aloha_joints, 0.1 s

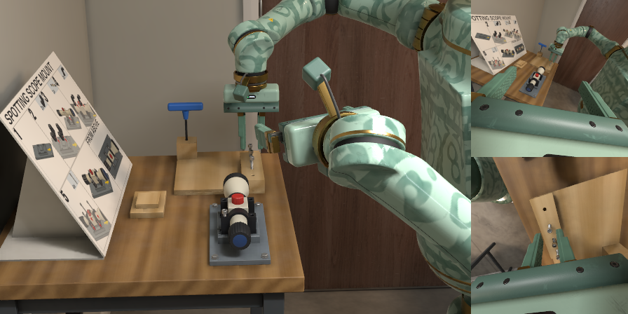R joints 113 58 -113 114 -114 93 -61, 441 -280 89, -1 0 -100, 100 -5 -1, 25. L joints 20 63 18 113 -68 90 -67, 396 285 327, 19 -96 -18, -97 -21 10, 110. Torso joints 319. Base. Camera 510 1241 666, -2 -93 -37, -100 3 -1
[0.353, 1.104, 0.317, 1.977, -1.191, 1.567, -1.167, 1.00, 1.971, 1.009, -1.969, 1.991, -1.993, 1.625, -1.061, 0.22, 0.319, 0.000, 0.000, 0.000]

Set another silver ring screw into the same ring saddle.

[0.353, 1.104, 0.317, 1.977, -1.191, 1.566, -1.167, 1.00, 1.964, 1.009, -1.970, 1.990, -1.998, 1.618, -1.057, 0.22, 0.319, 0.000, 0.000, 0.000]
